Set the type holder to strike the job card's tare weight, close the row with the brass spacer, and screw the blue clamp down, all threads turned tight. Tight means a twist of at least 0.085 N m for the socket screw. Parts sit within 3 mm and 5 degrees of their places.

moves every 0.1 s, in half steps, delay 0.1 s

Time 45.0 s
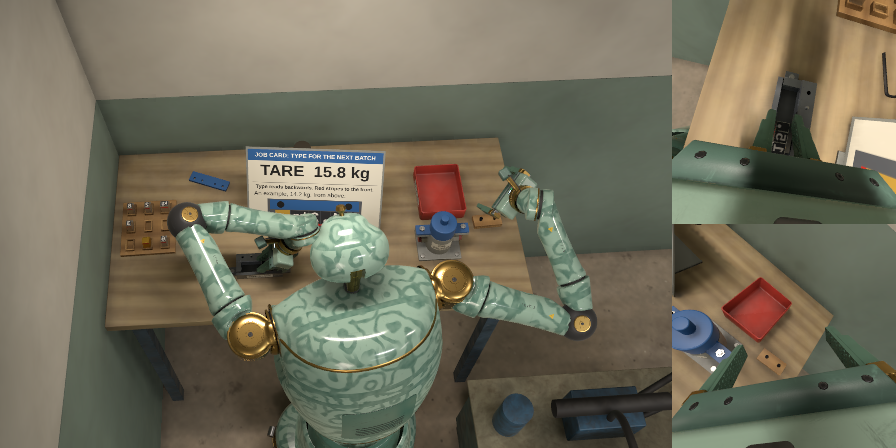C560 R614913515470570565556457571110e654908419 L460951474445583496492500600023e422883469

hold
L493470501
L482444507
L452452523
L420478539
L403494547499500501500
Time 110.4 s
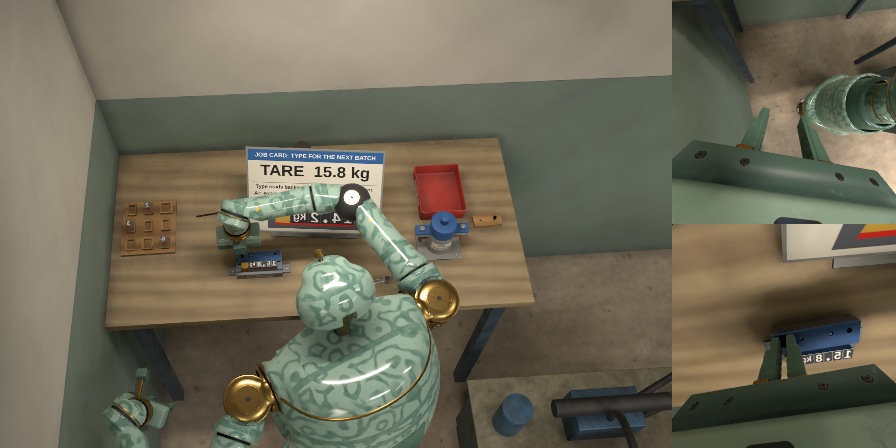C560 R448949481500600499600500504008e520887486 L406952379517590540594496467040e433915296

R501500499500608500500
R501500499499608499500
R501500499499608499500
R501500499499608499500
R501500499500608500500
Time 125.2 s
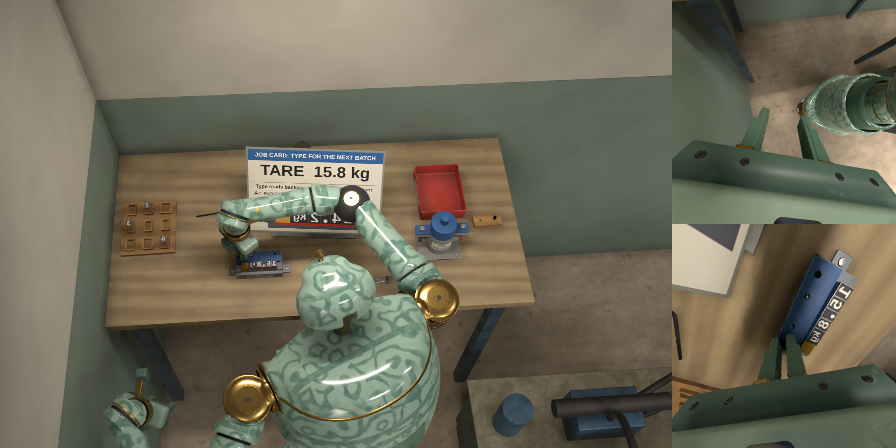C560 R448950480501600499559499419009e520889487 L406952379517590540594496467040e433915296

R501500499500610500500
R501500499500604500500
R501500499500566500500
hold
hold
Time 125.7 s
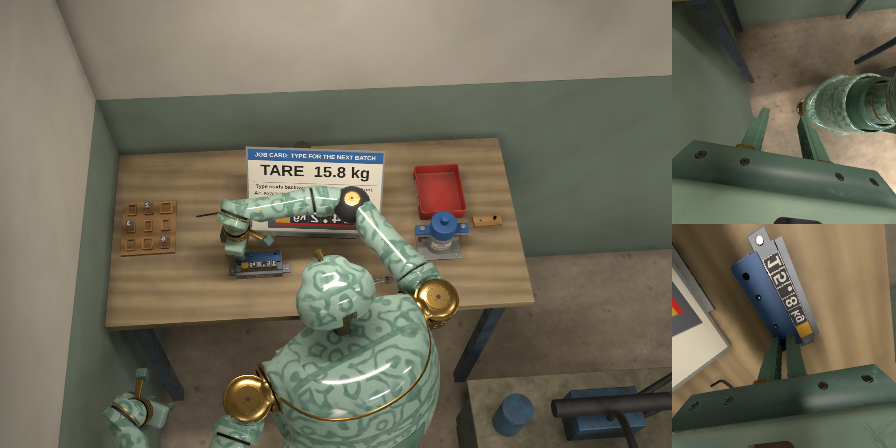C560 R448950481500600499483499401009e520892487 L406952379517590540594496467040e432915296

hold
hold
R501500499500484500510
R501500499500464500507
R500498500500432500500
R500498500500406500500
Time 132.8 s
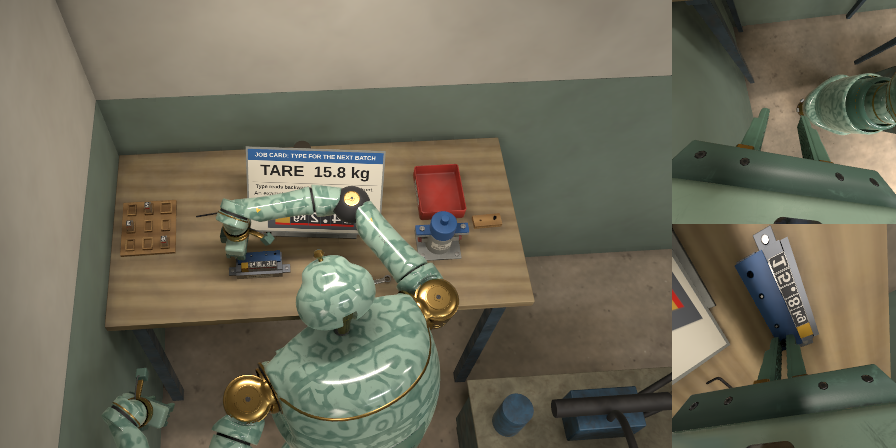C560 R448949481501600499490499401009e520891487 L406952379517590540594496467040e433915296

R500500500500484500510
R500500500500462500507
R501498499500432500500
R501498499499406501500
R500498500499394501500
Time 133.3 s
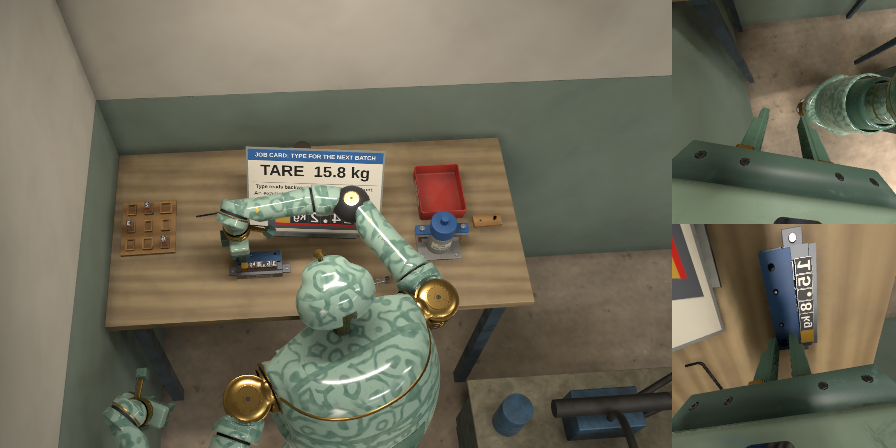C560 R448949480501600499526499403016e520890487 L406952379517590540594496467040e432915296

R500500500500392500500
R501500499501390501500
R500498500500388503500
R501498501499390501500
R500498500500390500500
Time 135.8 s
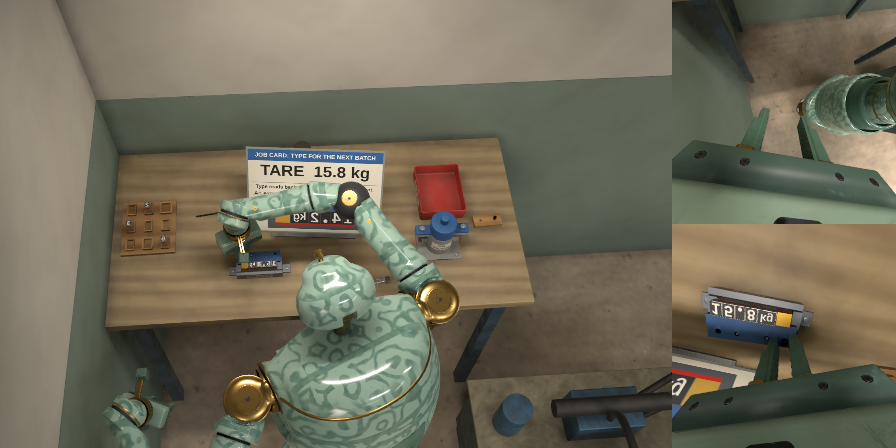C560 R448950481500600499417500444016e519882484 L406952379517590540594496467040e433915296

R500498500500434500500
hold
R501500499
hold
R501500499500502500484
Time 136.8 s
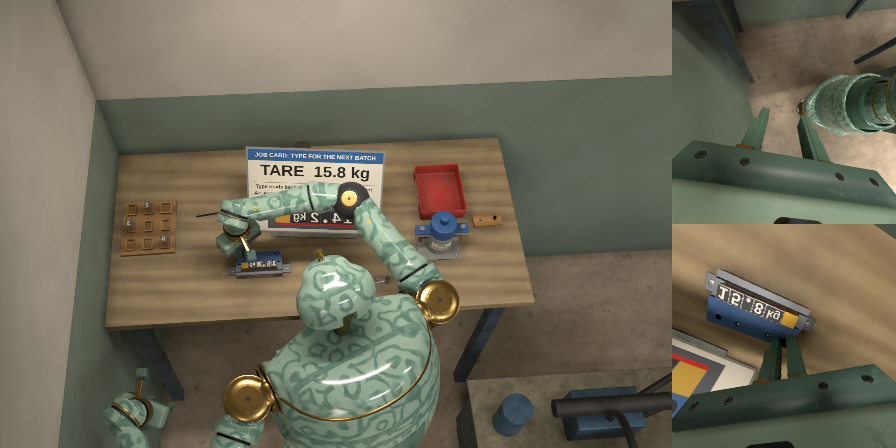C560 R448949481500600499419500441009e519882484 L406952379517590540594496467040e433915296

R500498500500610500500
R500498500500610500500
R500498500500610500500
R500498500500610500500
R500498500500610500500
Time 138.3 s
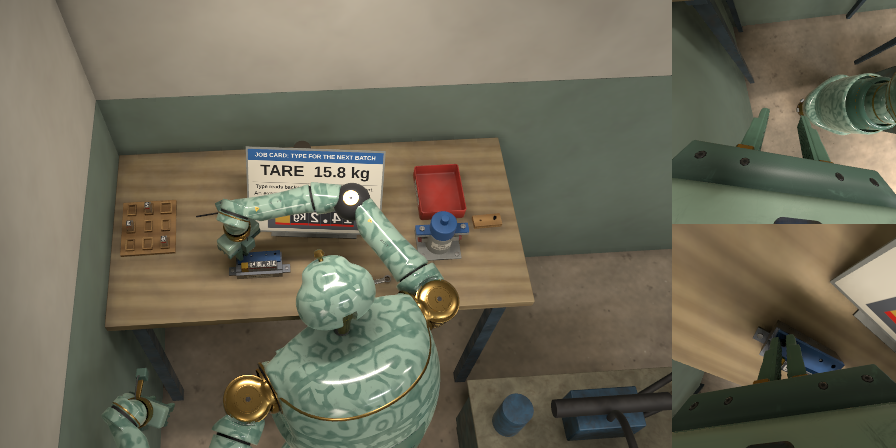C560 R448950480500600499574501568009e520886486 L406952379517590540594496467040e432915296

R500500500500610500500
R500500500500608500500
R500500500500610500500
R500500500501610499500
R500500500500610497500
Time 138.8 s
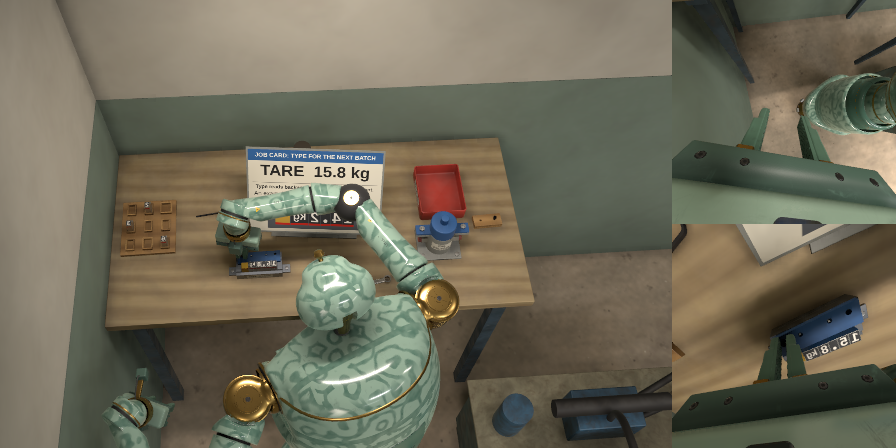C560 R448950480500600499597500474009e520887486 L406952379517590540594496467040e432915296

R500500500500610500500
R500500500500610500500
R500500500500610500500
R501500499500608500500
R501500499500602500500
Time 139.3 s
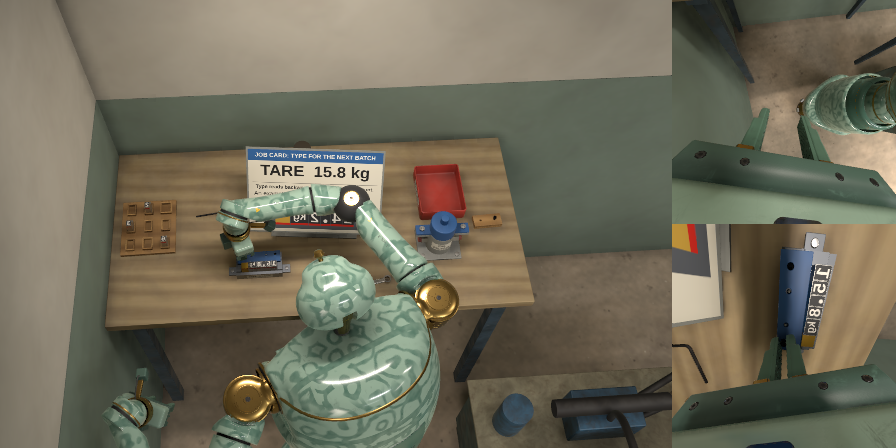C560 R448950480500600499529499404009e520889487 L406952379517590540594496467040e432915296

R501500499500566500500
hold
hold
hold
R501500499499484499510
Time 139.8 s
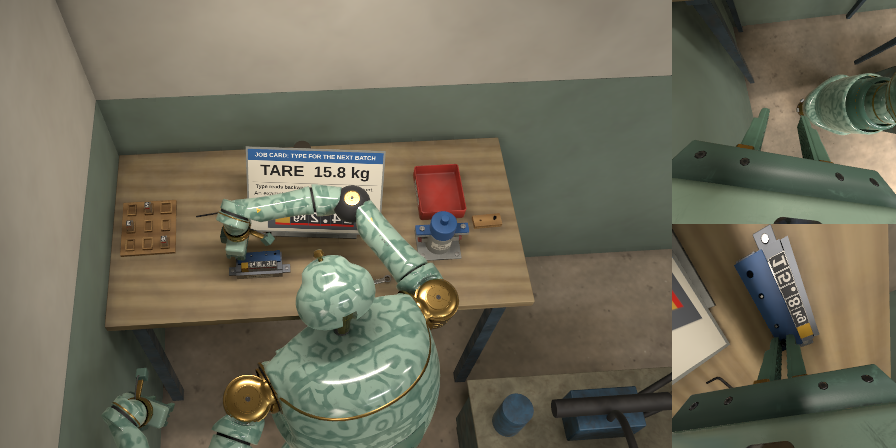C560 R448950481500600499490499400009e520891487 L406952379517590540594496467040e432915296

R501500499499464499507
R500498500500434500500
R500498500500408503500
R500498500499394501500
R501498501500392500500
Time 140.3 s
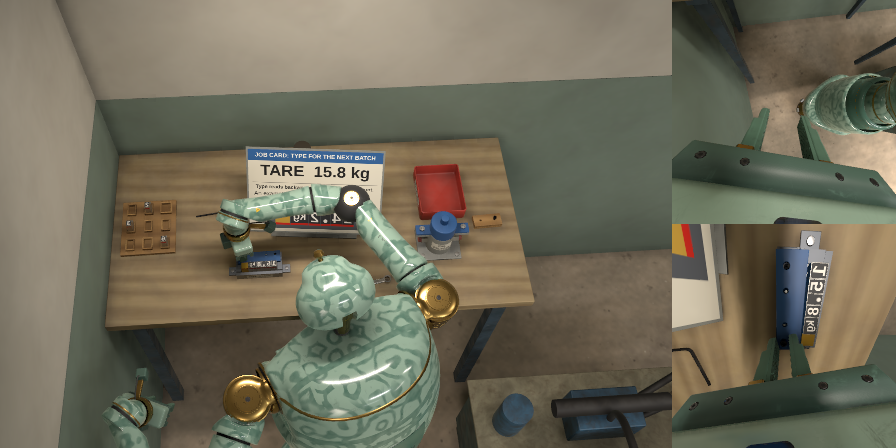C560 R448950480500600499544499410016e520890487 L406952379517590540594496467040e432915296

R500498500501392501500
R501498499501392501500
R501498499500392500500
R500498500499390501500
R500498500499392501500
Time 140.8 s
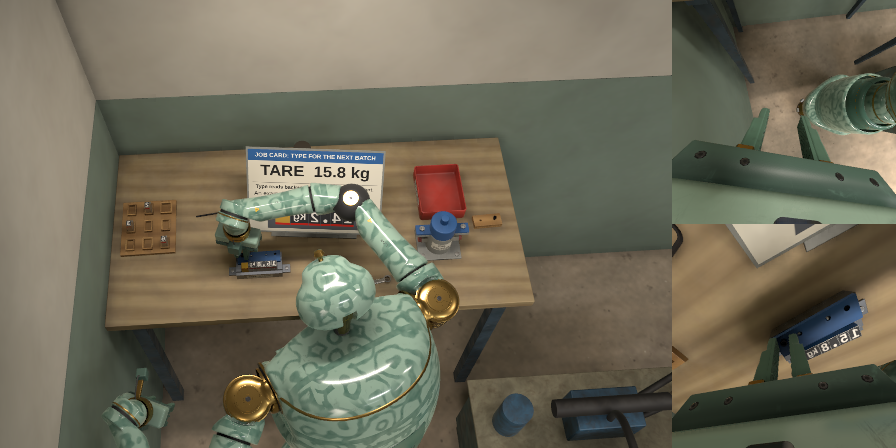C560 R448949480500600499600500498016e520887486 L406952379517590540594496467040e432915296

R503500500500392500500
R501500499500392500500
R500498500499392501500
R500498500499392501500
R500498500500390503500
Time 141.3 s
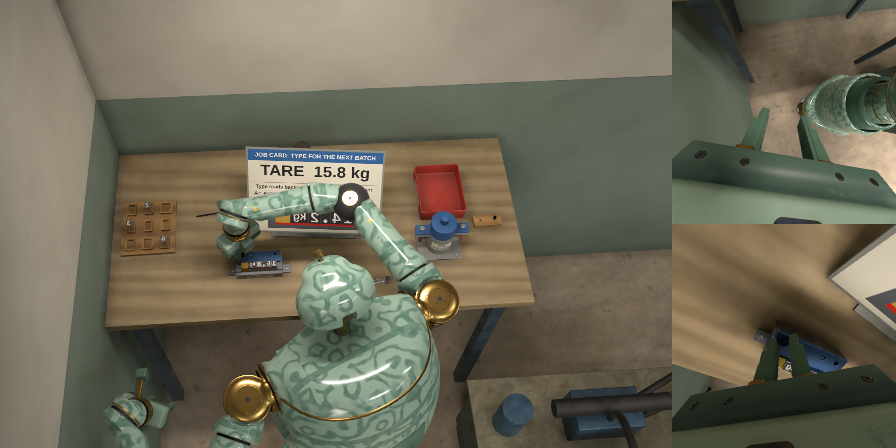C560 R448950480501600499564501577016e519885485 L406952379517590540594496467040e432915296

R500498500501392501500
R500498500501392501500
R501498499500392500500
R501500499500392500500
R501500499499392501500
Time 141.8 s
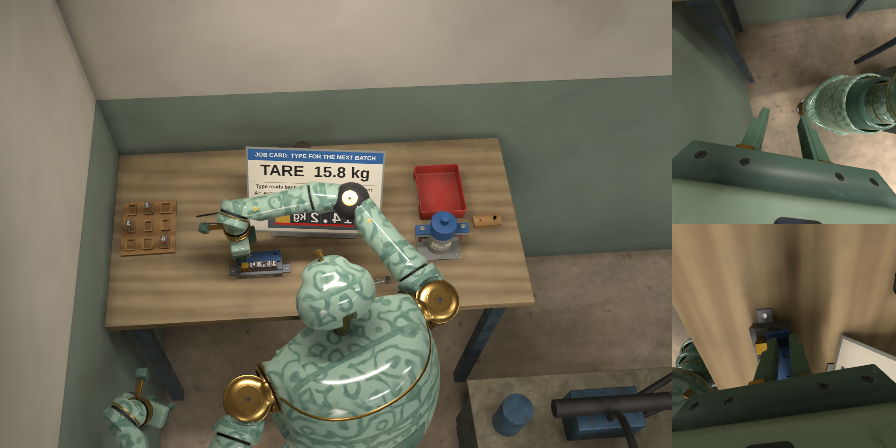C560 R448949481501600500470501595016e519884485 L406952379517590540594496467040e432915296

R501498499499392501500
R500498500500392500500
R500498500500392500500
R500498500500392500500
R500498500499392501500
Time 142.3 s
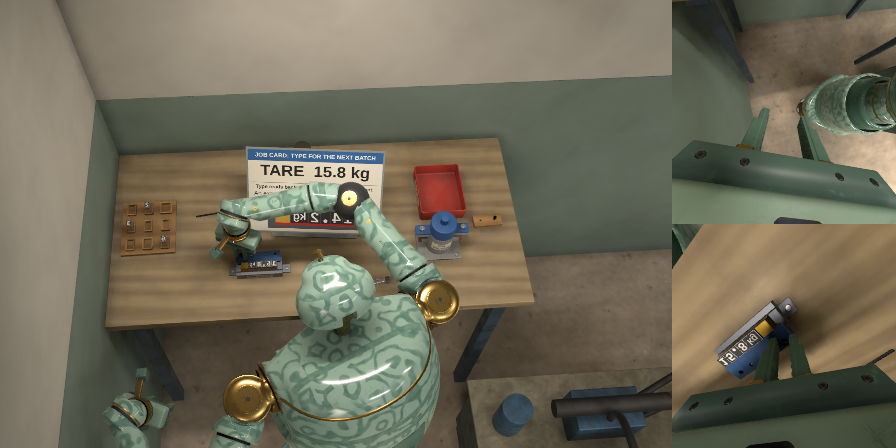C560 R448949480501600499403501526016e519883484 L406952379517590540594496467040e432915296

R501500499499392501500
R503500500500398500500
R500498500500436500500
R500498500500476500500
hold
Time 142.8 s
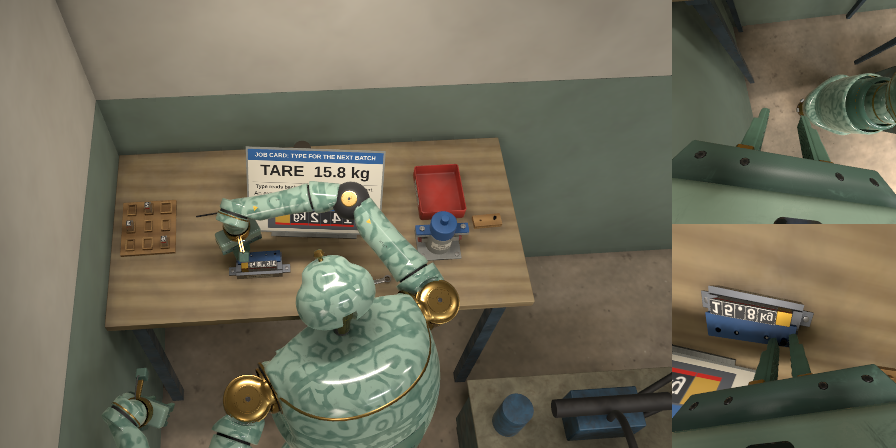C560 R448949481500600499413500450016e519882484 L406952379517590540594496467040e432915296

R501500499
R501500499500504500484
R501498499500516500500
R500498500500534500500
R500498500500566500500
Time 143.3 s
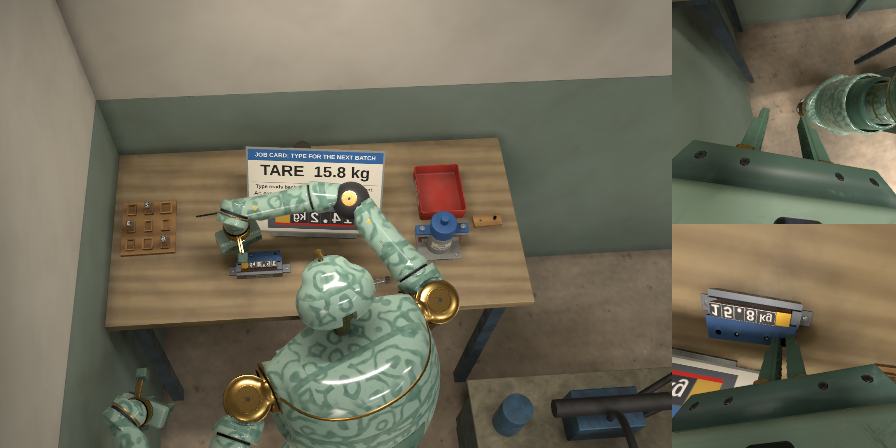C560 R448949480501600499410500457008e519882484 L406952379517590540594496467040e432915296

R500498500500594500500
R500498500501606499500
R500498500501608499500
R500498500500608500500
R500498500500610500500
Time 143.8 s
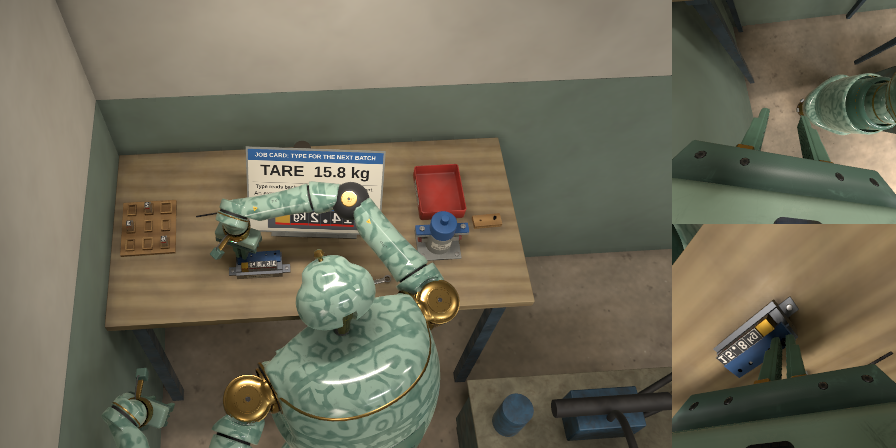C560 R448949480501600499414501551008e519883484 L406952379517590540594496467040e432915296

R500498500500610500500
R500500500501610499500e503508503
R500498500501608499500
R500498500500610500500
R500498500500610500500
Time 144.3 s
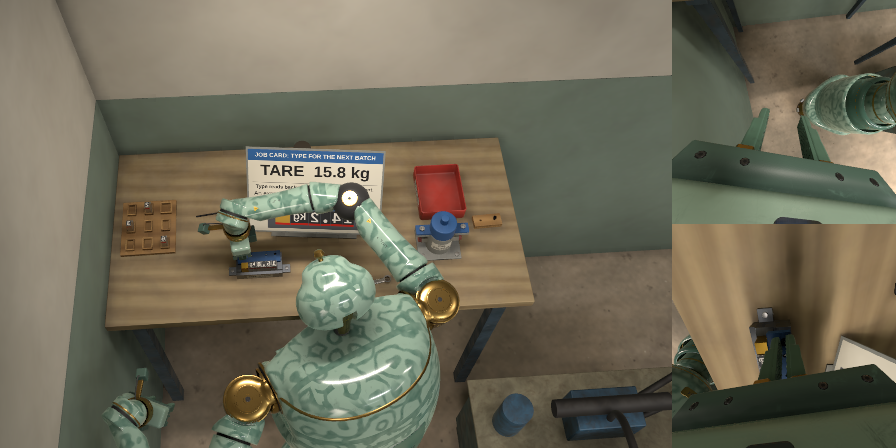C560 R448949480501600499487501599008e519884485 L406952379517590540594496467040e433915296

R500500500501608499500
R500500500501608499500
R500498500500610500500
R500498500500610500500
R500498500501610499500
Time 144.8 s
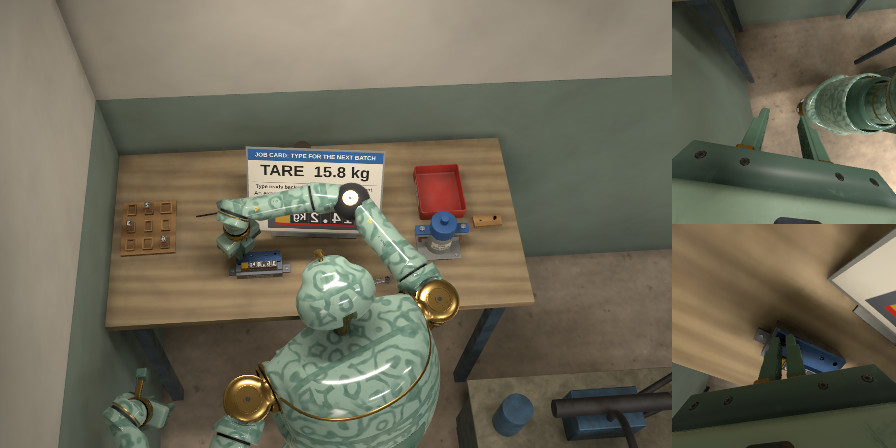C560 R448949481500600499577501564008e520885485 L406952379517590539594496467040e433915296

R501500499501610499500
R501500499500610500500
R501500499500610500500
R501500499500610500500e499512504
R500500497500610497500
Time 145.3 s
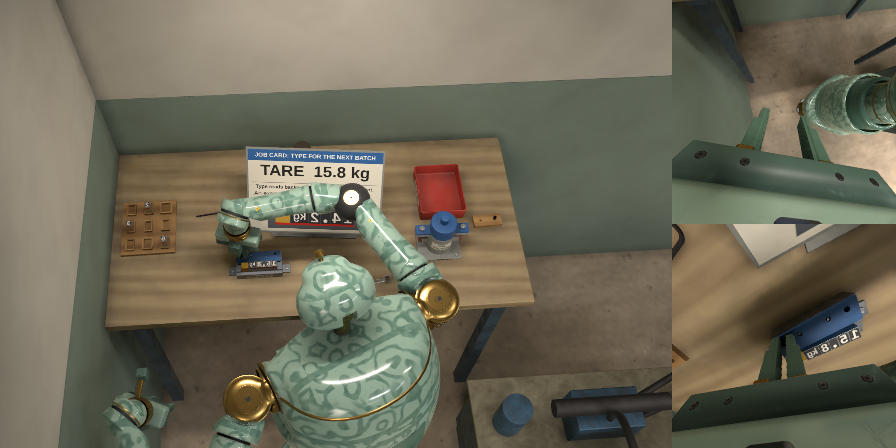C560 R448949481500600499595500469008e520886486 L406952380517590540594496467040e432915296

R500500500499604499500
R500500500500566500500
R500500500500524500500
hold
hold
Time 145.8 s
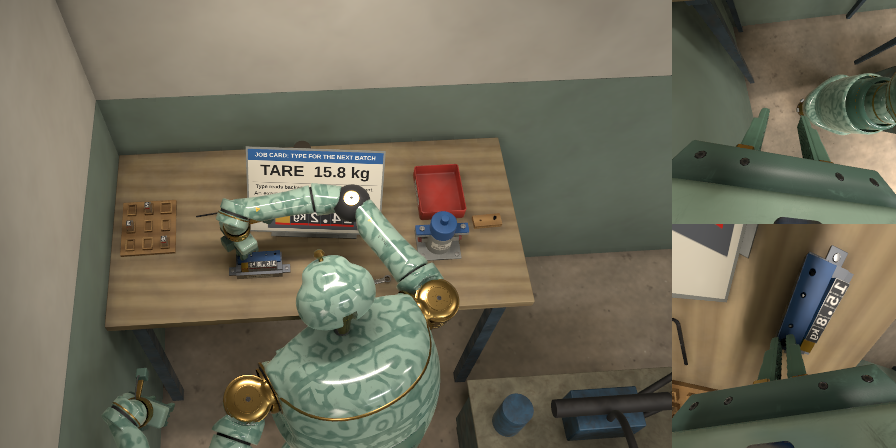C560 R448949480501600499562499421008e520888486 L406952379517590540594496467040e433915296

R500500500500516500500
R500500500500536500500
R500500500500564500500
R500500500500582500500
R500500500500558500500
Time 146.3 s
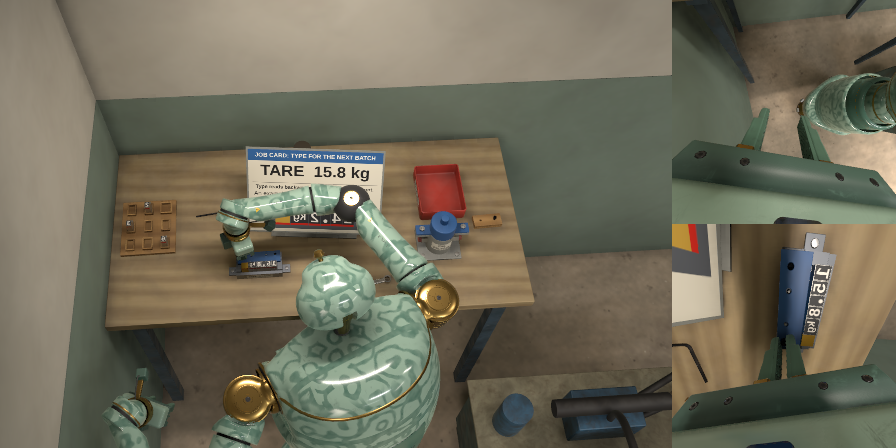C560 R448949480500600499532499405008e520889487 L406952379517590540594496467040e433915296

hold
R503500500500504500500
hold
hold
R501500499500502500512
hold
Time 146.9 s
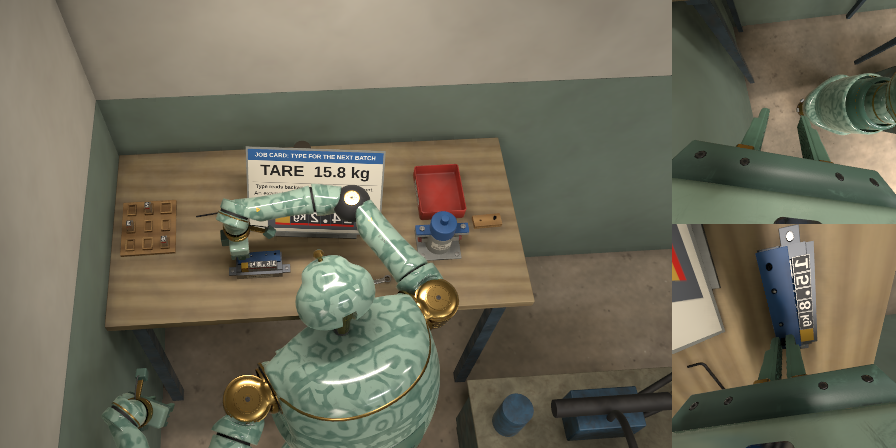C560 R448949480500600499515499401008e520890487 L406952379517590540594496467040e433915296

hold
hold
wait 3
R500498500500484500496
R500498500500464500500
R500498500500432500500
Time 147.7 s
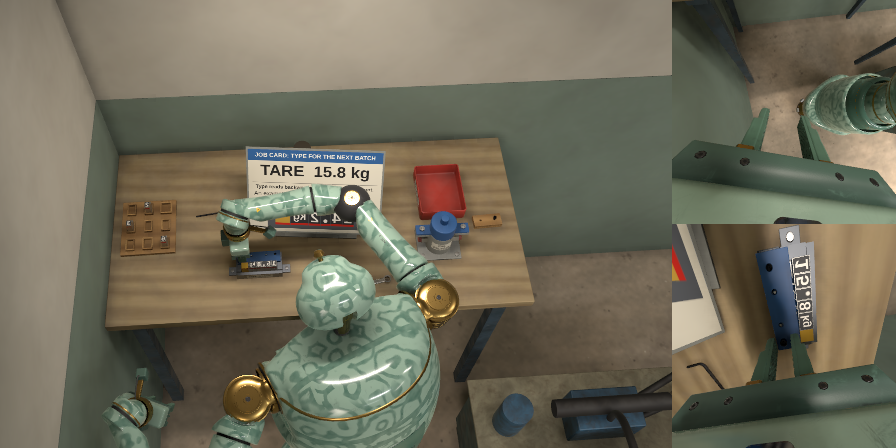C560 R448949480500600499522499402016e520889487 L406952379517590540594496467040e433915296

R503498500500404500500
R503498500500390500500
R500498500500388500500
R500500500499388501500
R500500500499388501500
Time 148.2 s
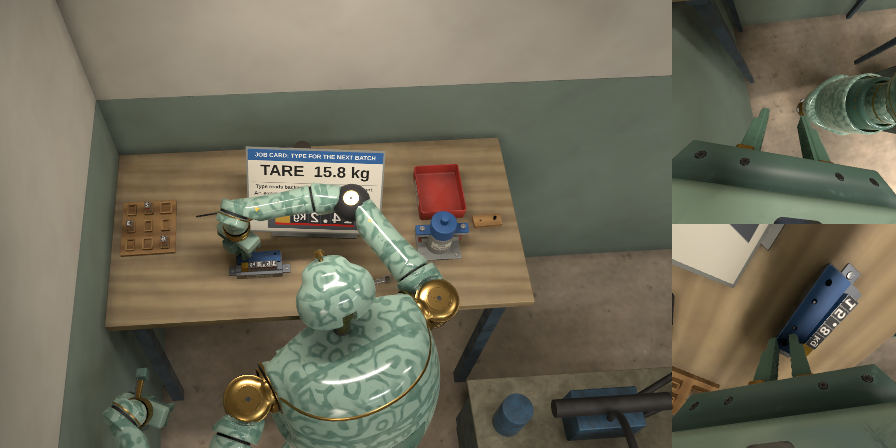C560 R448949480501600499585499448016e520887486 L406952379517590540594496467040e433915296

R500498500500388503500
R501498499501388501500
R501498499501388501500
R500500500500388500500
R500500500500388500500
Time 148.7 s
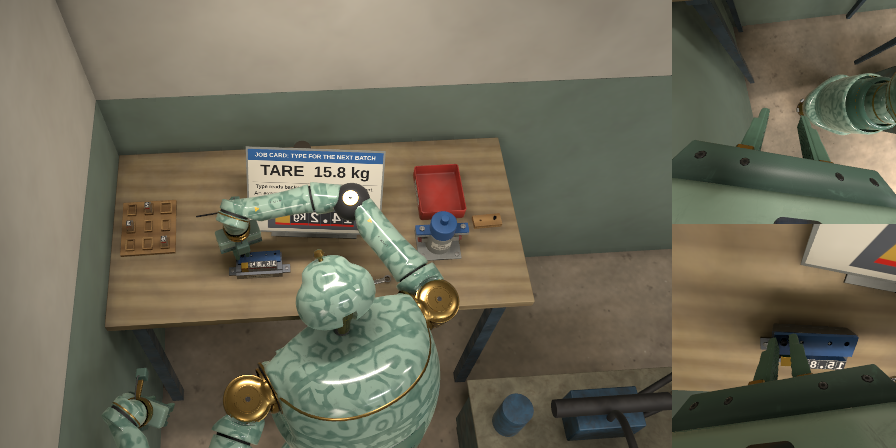C560 R448949480500600499589500546016e520885486 L406952379517590540594496467040e433915296

R500498500499396501500
R501498499499434501500
hold
R500498500500496500500
R500498500
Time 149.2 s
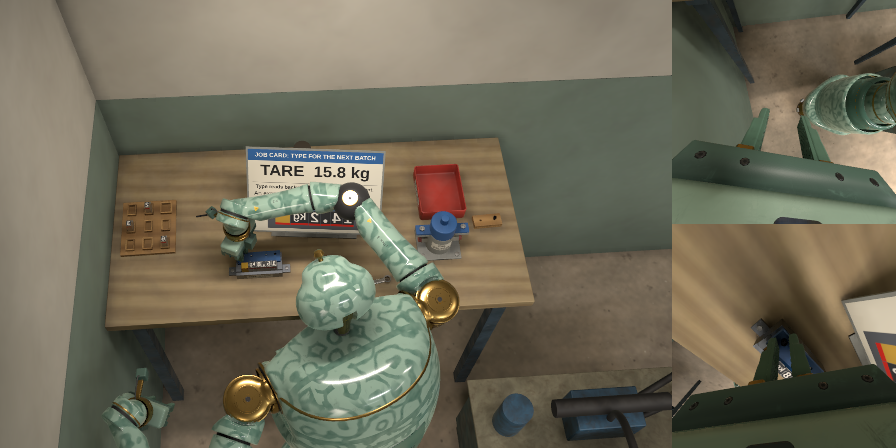C560 R448949480500600499537501593016e520884485 L406952379517590540594496467040e433915296

hold
R501500499500504500484
R501500499500516500500
R500500500500534500500
R500498500500564500500
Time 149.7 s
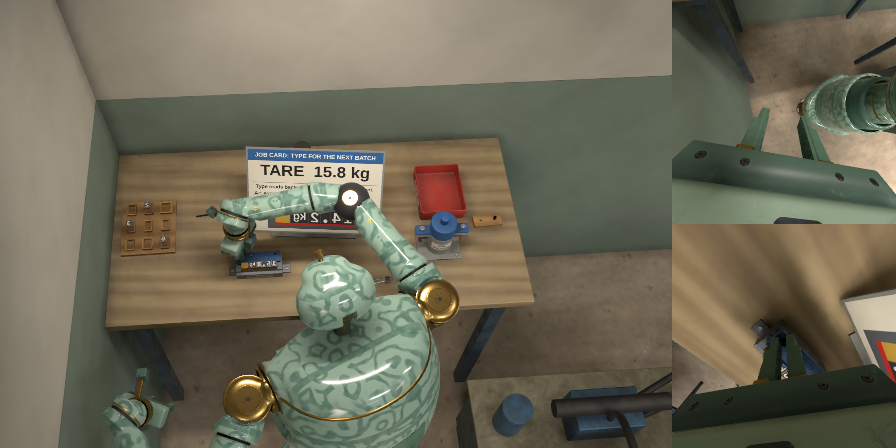C560 R448949480500600499541501591008e520884485 L406952379517590540594496467040e432915296

R501498499501590499500
R501500499501604499500
R501500499500608500500
R500500500500608500500
R500500500500606500500e499514504
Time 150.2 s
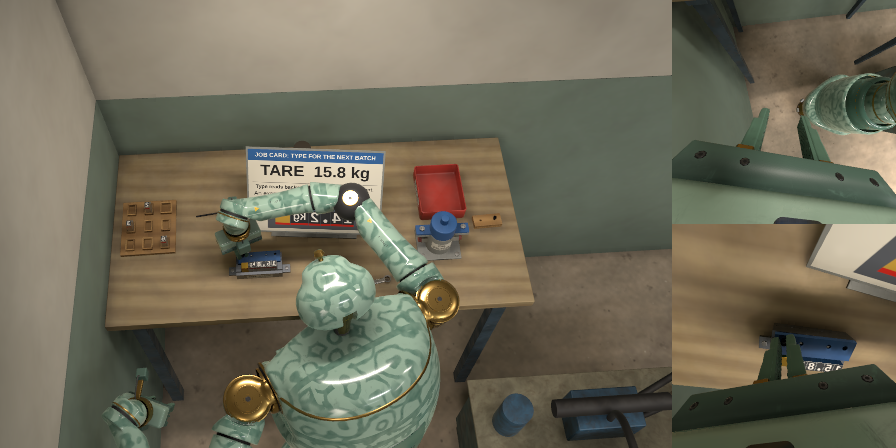C560 R448949480500600499594500535009e520885486 L406952379517590540594496467040e432915296

R501500499500606500500
R501500499500606500500
R500500500499606499500
R500500500500600497500
R500500500501564499500
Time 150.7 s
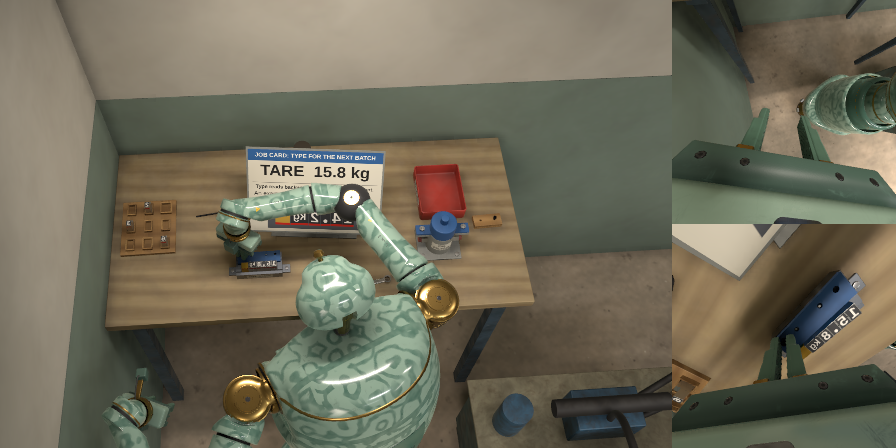C560 R448949481500600499576499435009e520888486 L406952379517590540594496467040e433915296

hold
hold
hold
R500500500500516500500
R500500500500536500500
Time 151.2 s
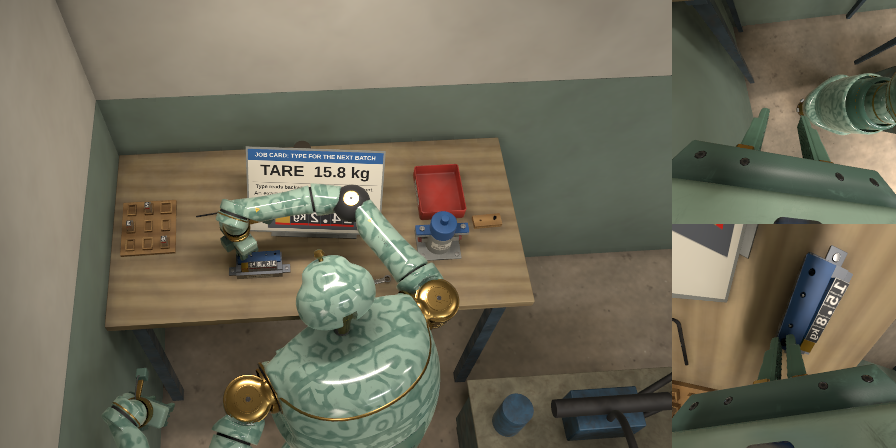C560 R448949480501600499562499421008e520888486 L406952379517590540594496467040e433915296

R500500500500564500500
R500500500500582500500
R500500500500558500500
R503500500500522500500
hold
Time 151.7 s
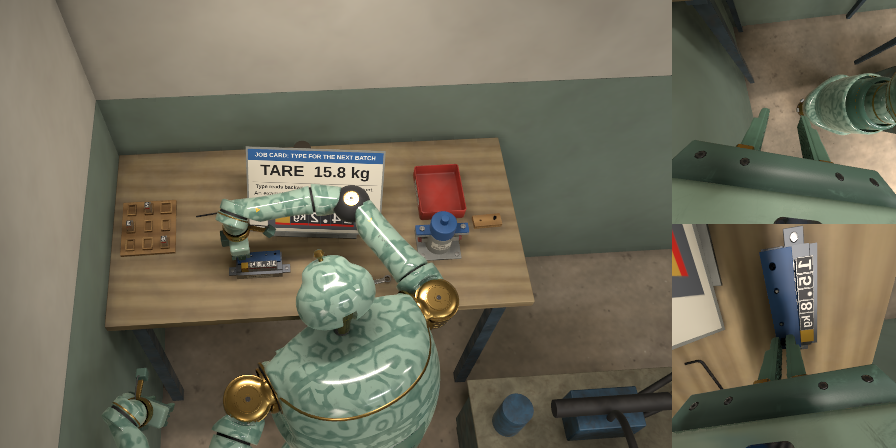C560 R448949480500600499515499401008e520890487 L406952379517590540594496467040e433915296

hold
R501498499499500499512
hold
R501498499500500500500
hold
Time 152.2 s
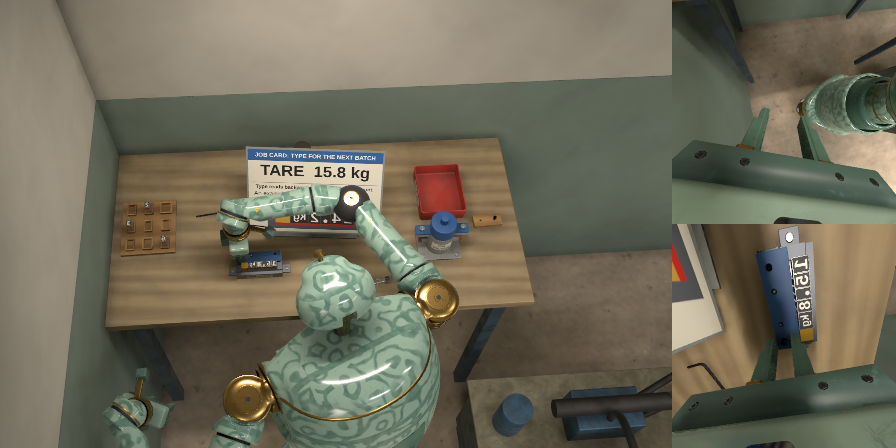C560 R448949480501600499514499401020e520890487 L406952380517590540594496467040e432915296

hold
hold
R510468504500498503500
R523440508503494506500
R551432517506486511500
